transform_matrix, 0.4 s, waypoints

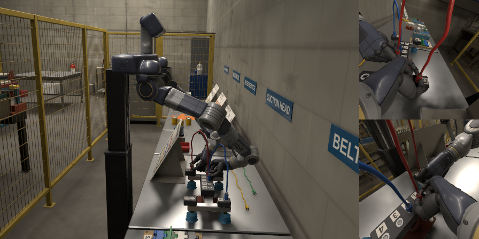R 348 -164 965, -66 -29 -69, -42 91 2, 4, tips 22 34 106, 18 59 107, 6 46 62, -10 44 56, -22 42 51. L 269 -74 960, -74 -22 -64, -26 96 -3, 4, tips 21 -33 106, 19 -58 106, 7 -46 62, -10 -43 56, -22 -42 50. Base. Camera 253 -1520 1569, -3 97 -23, 100 4 2
right matrix: -0.619 -0.423 -0.662 0.348 -0.308 0.906 -0.291 -0.164 0.723 0.024 -0.691 0.965; gripper: 0.004; thumb: 0.022 0.034 0.106; index: 0.018 0.059 0.107; middle: 0.006 0.046 0.062; ring: -0.010 0.044 0.056; little: -0.022 0.042 0.051
left matrix: -0.624 -0.261 -0.737 0.269 -0.143 0.965 -0.221 -0.074 0.769 -0.033 -0.639 0.960; gripper: 0.004; thumb: 0.021 -0.033 0.106; index: 0.019 -0.058 0.106; middle: 0.007 -0.046 0.062; ring: -0.010 -0.043 0.056; little: -0.022 -0.042 0.050
base: 0.000 0.000 0.000

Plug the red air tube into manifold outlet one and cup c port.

right matrix: -0.624 -0.425 -0.656 0.348 -0.318 0.905 -0.284 -0.166 0.714 0.031 -0.700 0.955; gripper: 0.000; thumb: 0.021 0.056 0.093; index: 0.023 0.039 0.094; middle: 0.006 0.045 0.062; little: -0.022 0.042 0.050
left matrix: -0.625 -0.260 -0.736 0.269 -0.148 0.965 -0.215 -0.072 0.766 -0.026 -0.642 0.949; gripper: 0.000; thumb: 0.021 -0.056 0.092; index: 0.023 -0.038 0.094; middle: 0.007 -0.045 0.062
